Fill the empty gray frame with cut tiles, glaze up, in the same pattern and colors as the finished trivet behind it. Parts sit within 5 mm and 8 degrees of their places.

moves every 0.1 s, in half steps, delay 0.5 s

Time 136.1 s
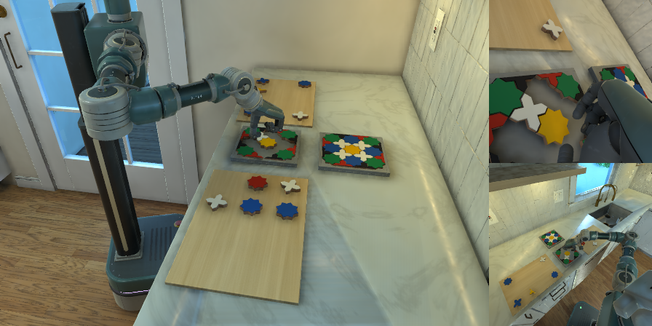C534 R514640484500600501587499550021t517522606i517572608m506544574r490540566l478539559e423588428

R526506412499514499500e504500501
R522510423499512499500e510502501
R518516435499510499500e511502502
R513518450499506499500e513504501
R508516464500504500500
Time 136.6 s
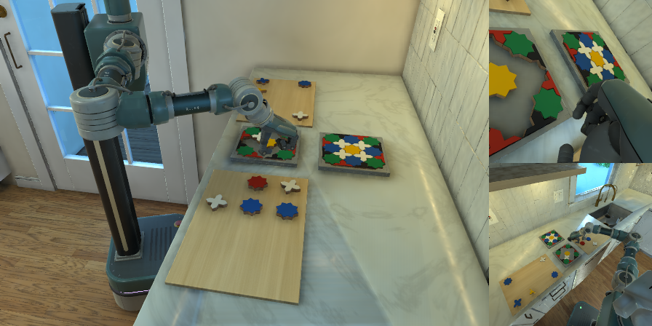C534 R521639459500600500592500539021t517522606i517572608m506544574r490540566l478539559e419588427

R505512483
R500510497499502499500
R497506503
hold
hold
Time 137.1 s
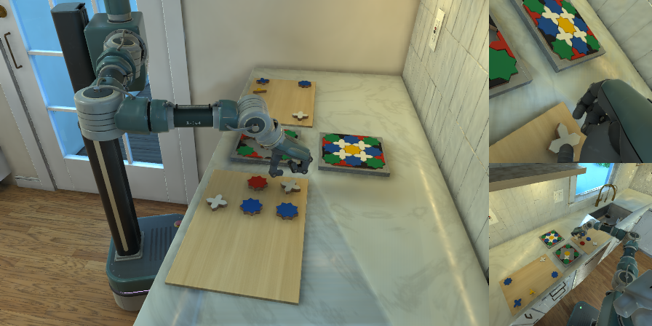C534 R526643440500600500595500530021t517522606i517572608m506544574r490540566l478539559e421588427

R497510503
R496520504501502501500
R496524504
R497518503t500502500i500497500
R499512501t501505500i501495500
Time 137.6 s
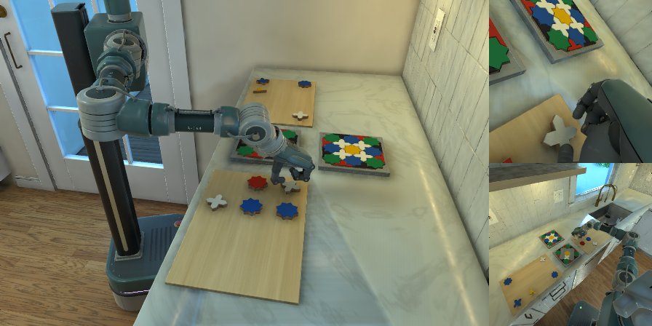C534 R527645437501600499596500528021t517522606i517572608m506544574r490540566l478539559e422589427

R499506501
R497502503i500495500
R497500503t500498500i500499500
Rt500500499i501497499m500500499r500500499l500500499
Rt500503499i501496498m500500497r500500497l501500497
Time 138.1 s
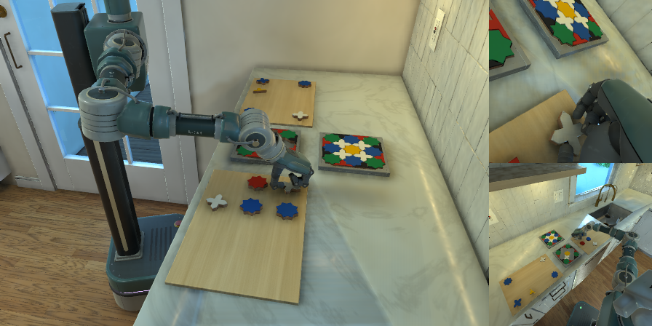C534 R527650437500600500596500528020t517522606i517571608m506544574r490540566l478539559e423589428

hold
Rt500505499i500496499m500500497r500500497
Rt500502499i500497499m500500497r500500497l500500498
R499490501m500500497l500500498
R497480506m500500497r500501498l500501498
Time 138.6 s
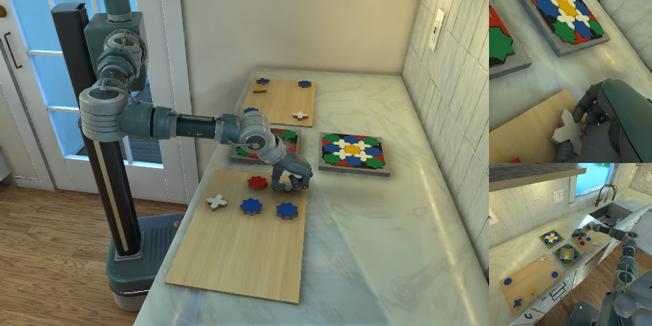C534 R527651437500600500596500528016t517525606i517567608m506544574r490540566l478539559e423589428

R495462520500496497500
R492450539500492497500
R488452557500490500500
R488462570499486501500
R487478586500482500500
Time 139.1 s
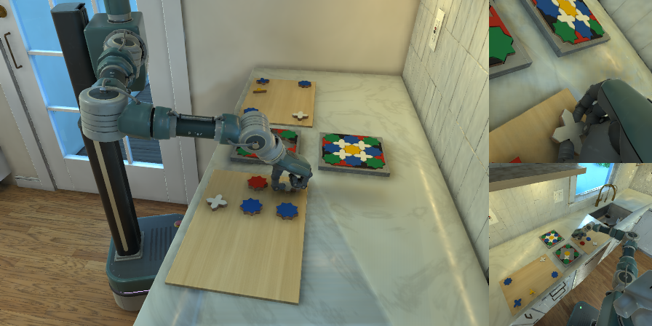C534 R527651437500600500596500528014t517526606i517567608m506544569r490540561l479539555e423589428

R486490595500480500500
R485500600500480500500
R485506600500480500500
R486514587500482500500
R488520573500484500500
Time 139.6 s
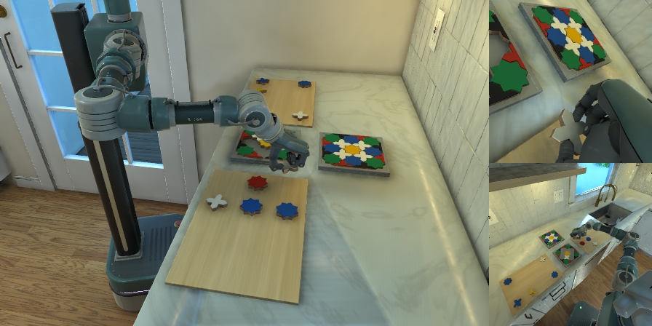C534 R526640448500600500594500535014t517526606i517567608m506544567r490541560l479540554e422588427

R490524556501488501500
R492522541501492501500
R495518523501496499500
R498512509
hold
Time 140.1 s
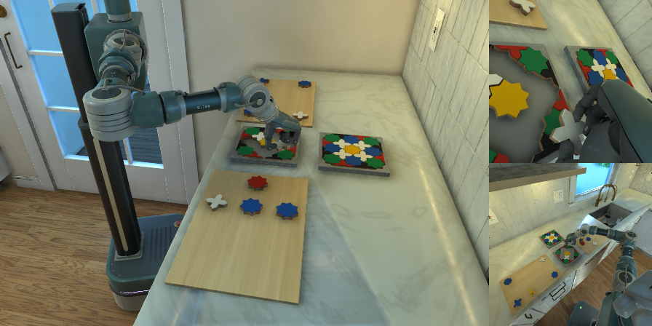C534 R523641473501600500586500551014t517526606i517567608m506544567r490541560l479540554e426589428

hold
hold
R496504502500496500500
R494510503499494501500
R496514502
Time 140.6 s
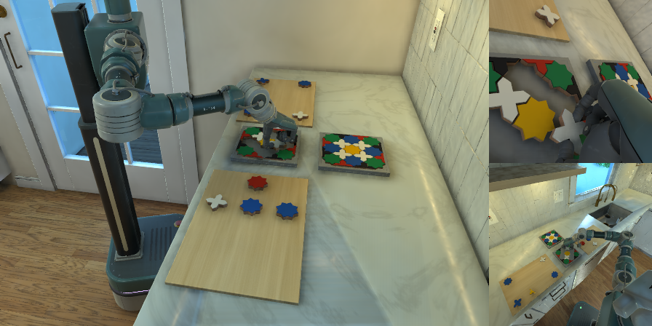C534 R522647482501600500583499556014t517526606i517567608m506544567r490541560l479540554e429591429

R497514503
R497512503
R497508503t500501500
R499504501i500499500
R497502500t500499500i500501500
Rt500498500i500502500
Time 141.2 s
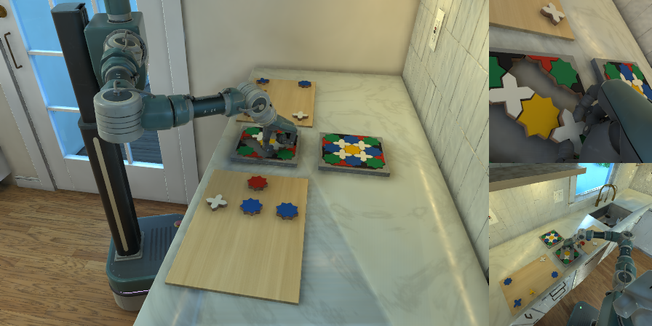C534 R521649482500600500581500558014t517526606i517567608m506544567r490541560l479540554e430591429

Rt500497500i500502500
Ri500502500
Rm500500502r500500502l500500502
R497498503m500500505l500499503
Rm500500506r500501503l500498503
